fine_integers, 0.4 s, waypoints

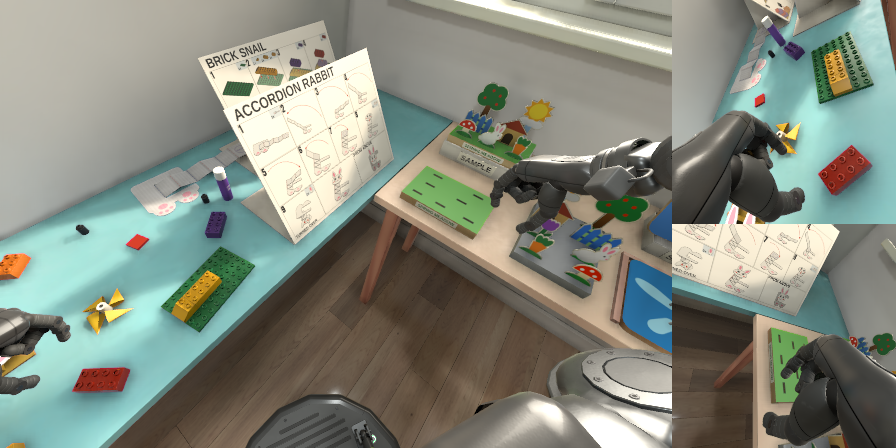R 299 -438 934, 0 1 -100, 100 0 0, 28, tips 15 17 124, 15 76 125, 6 44 74, -10 40 66, -21 39 60. L 375 294 820, 0 0 -100, -87 49 0, 28, tips 15 -17 124, 15 -77 125, 6 -44 74, -10 -40 66, -21 -39 60. Base. Camera 140 -32 1268, 56 -28 -78, -38 -92 6
29885,-43814,93427,-22129,-22225,-37,2832,1540,1676,12424,1534,7633,12517,629,4383,7381,-984,4033,6606,-2117,3885,5985,37549,29382,82000,-15815,27106,-50,2780,1517,-1727,12394,1475,-7652,12539,639,-4362,7378,-965,-3987,6625,-2143,-3948,5980,0,0,0

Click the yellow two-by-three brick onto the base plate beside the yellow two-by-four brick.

29922,-43845,93398,-22121,-22215,-18,2836,1554,1685,12426,1493,7684,12517,631,4384,7392,-989,4045,6565,-2093,3876,5991,32695,32709,82259,-11192,29324,-35,2739,1490,-1699,12396,1518,-7675,12539,639,-4367,7392,-968,-3977,6620,-2126,-3950,5990,-9,-45,-7
